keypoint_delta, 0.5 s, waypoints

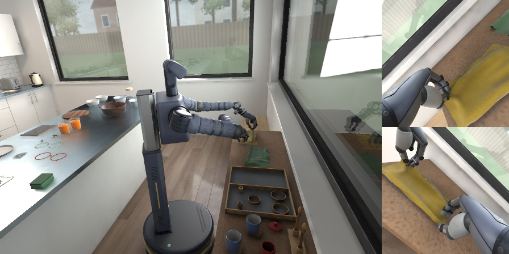R 324 742 1531, 14 99 -1, 99 -14 -10, 19, tips 15 31 124, 23 64 125, 6 65 125, -10 40 61, -22 40 55. L 441 732 1709, 12 99 -6, -89 14 43, 0, tips 16 -44 122, 23 -57 124, 6 -55 124, -10 -42 56, -22 -42 51. Base. Camera 768, -2 37 93, 100 7 0

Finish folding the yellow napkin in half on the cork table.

R501500499485501502508500500t500494500i500504500m500504500r500501504l501499504 L500500500t500495498i499503499m500502499r500501501l500500500 B500500500
